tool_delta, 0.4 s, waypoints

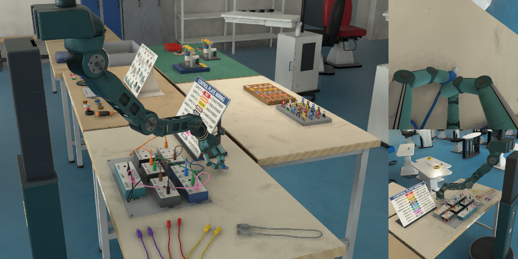R 127 890 1792, 56 78 -28, -5 -31 -95, 11, tips 0 -17 142, -10 -6 127, -11 6 142. Base. Camera 1744, 0 37 93, 100 0 0

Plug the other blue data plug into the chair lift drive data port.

R492495510500500500503t500525480i494496492m529484471 B500500500
